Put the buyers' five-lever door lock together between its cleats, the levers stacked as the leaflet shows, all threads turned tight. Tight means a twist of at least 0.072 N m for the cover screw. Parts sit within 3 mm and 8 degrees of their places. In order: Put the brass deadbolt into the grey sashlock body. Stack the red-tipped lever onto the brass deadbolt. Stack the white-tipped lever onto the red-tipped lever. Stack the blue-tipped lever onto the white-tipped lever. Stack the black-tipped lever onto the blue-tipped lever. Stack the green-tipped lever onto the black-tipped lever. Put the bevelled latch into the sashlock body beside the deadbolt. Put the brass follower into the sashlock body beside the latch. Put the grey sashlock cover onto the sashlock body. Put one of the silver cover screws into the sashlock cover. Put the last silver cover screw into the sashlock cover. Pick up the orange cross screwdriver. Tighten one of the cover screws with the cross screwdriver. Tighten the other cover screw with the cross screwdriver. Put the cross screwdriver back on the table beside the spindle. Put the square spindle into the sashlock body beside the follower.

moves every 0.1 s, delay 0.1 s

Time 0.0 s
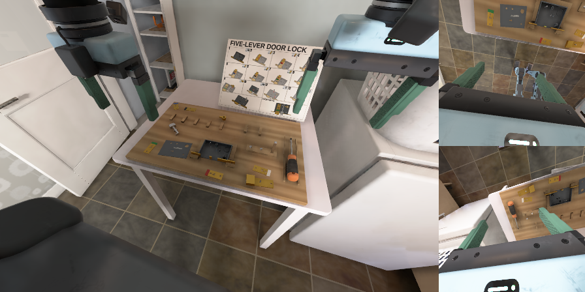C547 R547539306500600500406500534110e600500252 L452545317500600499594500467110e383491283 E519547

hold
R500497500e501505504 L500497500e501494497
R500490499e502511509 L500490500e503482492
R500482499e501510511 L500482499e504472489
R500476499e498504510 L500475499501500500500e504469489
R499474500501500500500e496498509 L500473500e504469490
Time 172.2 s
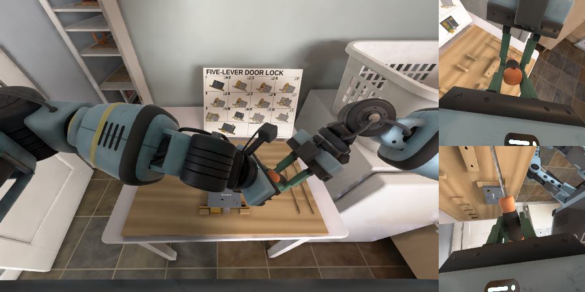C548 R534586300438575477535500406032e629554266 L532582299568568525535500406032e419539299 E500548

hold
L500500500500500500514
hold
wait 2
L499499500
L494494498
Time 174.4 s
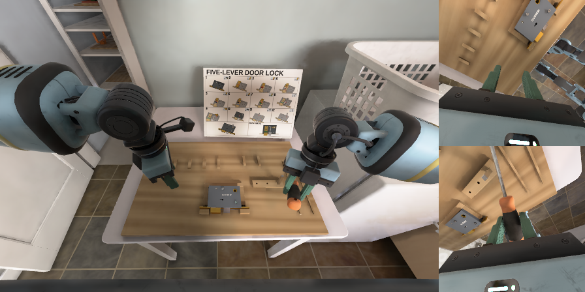C548 R555606302493598481594501467032e624554272 L463592306505600501534499406046e387525284 E500548

R534521514514477496500 L486504503498500506500e502496500
R532522516513479498500
R524523513509485499500
R514523508506491499500
R505522503e502503496
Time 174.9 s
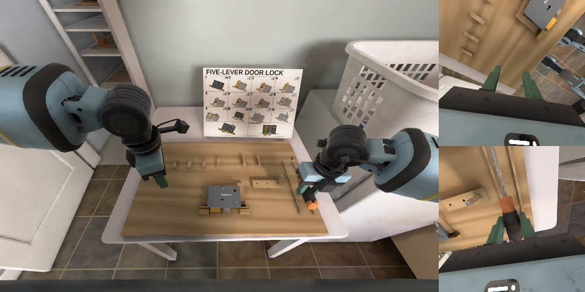C548 R568618308500600499600500499032e630556264 L460593307500600500534500406046e387524284 E500548

R501520501
R500515501
R500511500
hold
hold
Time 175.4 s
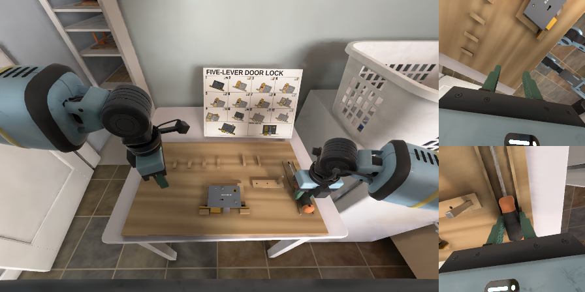C548 R569626308500600500600500500032e630558264 L460593307500600500534500406046e387524284 E500548

R499500500
hold
R500500500
hold
R500500500500500501512
hold
R500500500500500500500
hold
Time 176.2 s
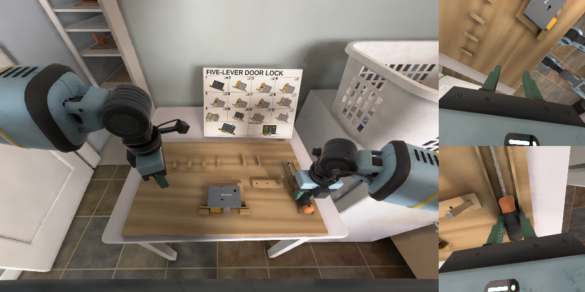C548 R569626309499600500600501500032e630558264 L460593307500600500534500406046e387524284 E500548

hold
hold
R500496500
R500488500
R500479500
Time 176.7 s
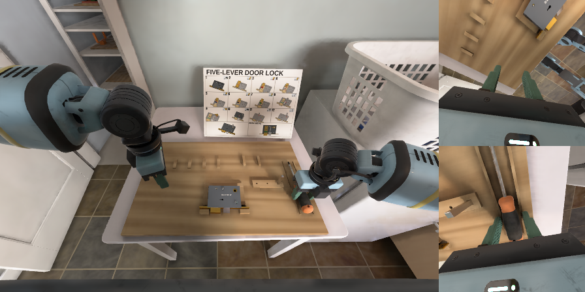C548 R569625308500600500600500500044e630558263 L460593307500600500534500406046e387524284 E500548

R500473500
R500469500
R500468500500499500500
R499473501500492500500
R497483502500481500500
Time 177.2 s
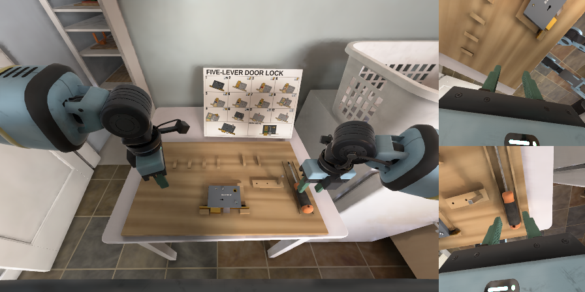C548 R569611309500600500600500500044e631553263 L460593307500600500534500406046e387524284 E500548

R494492504500469500476e495495508
R492498506500460500500e494495510
R491500507500454500500
R492500506500453500500
R492500506500453500500
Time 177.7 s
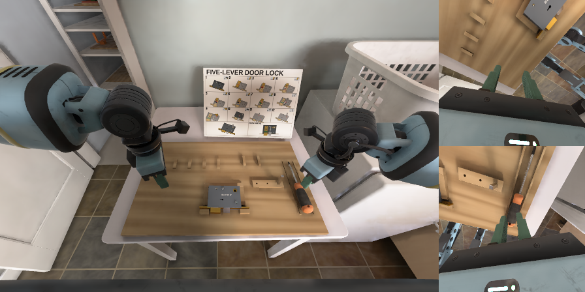C548 R566606311500600500582500557020e629550267 L460593307500600500534500406046e387524284 E500548

R492500506500452500500
R491500507500452500500
R491500507501453500500e493496509
R491500506501453501500
R492500506500452501500
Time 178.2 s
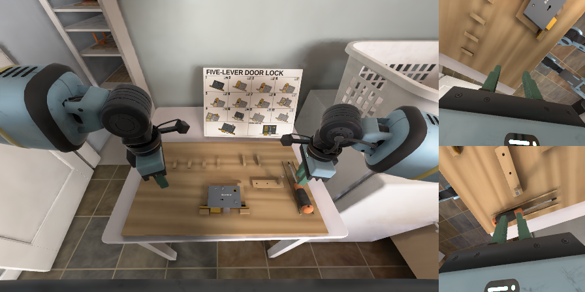C548 R560606315500600500499500600020e624550273 L460593307500600500534500406046e387524284 E500548

R492500506500452500500
R491500507500452500500
R492500507500453500500
R492500506500453500500
R492500506501454500500e494495507
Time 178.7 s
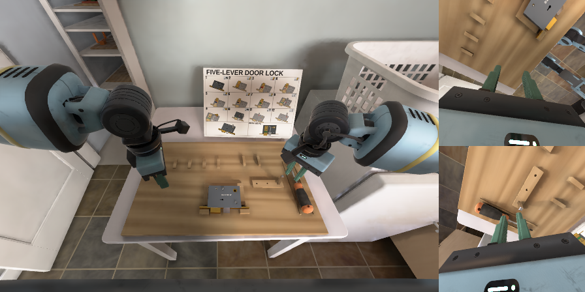C548 R556606318500600499427500569020e621550276 L460593307500600500534500406046e387524284 E500548

R492500506501456500500
R493501505500463500500
R495505503500475500500
R498508501500487500500
R500508500500495500500
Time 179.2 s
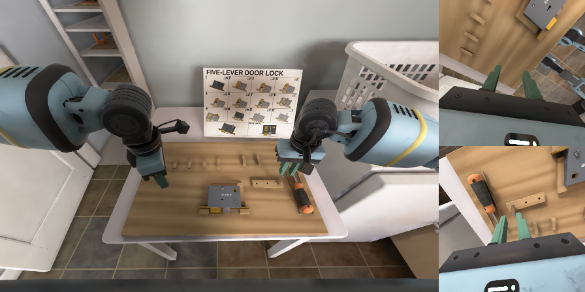C548 R553607321500600500400500504020e618550280 L460593307500600500534500406046e387524284 E500548

R500506500
hold
hold
hold
R499504501500499500500
R498509502
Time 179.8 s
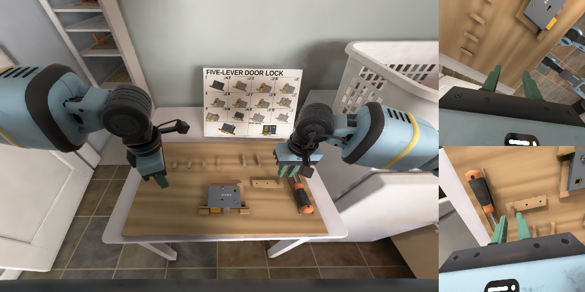C548 R552610321500600500400500500020e617551280 L460593307500600500534500406046e387524284 E500548

R499512502
R499512501
R500511500
R500509500
R500506500
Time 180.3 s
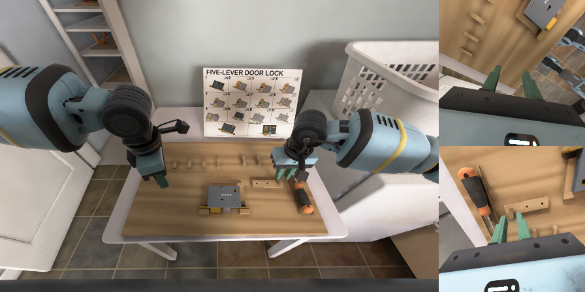C548 R552616321500600500400500499020e616554280 L460593307500600500534500406046e387524284 E500548

hold
hold
R500500499500500500480
hold
hold
